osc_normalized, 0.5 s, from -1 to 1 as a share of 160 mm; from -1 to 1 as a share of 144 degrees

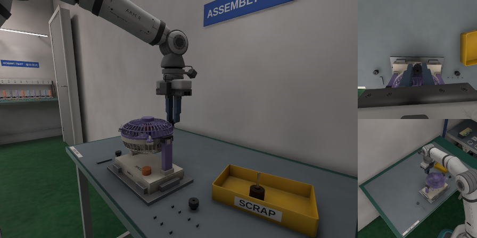R 559 -279 169, -1 0 -100, -15 -99 0, 20. Base. Camera 98 -593 275, 83 53 -19, 54 -84 1

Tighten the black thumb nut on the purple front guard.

[-0.010, -0.013, -0.001, 0.000, 0.000, -0.274, 0.37, 0.000, 0.000, 0.000]
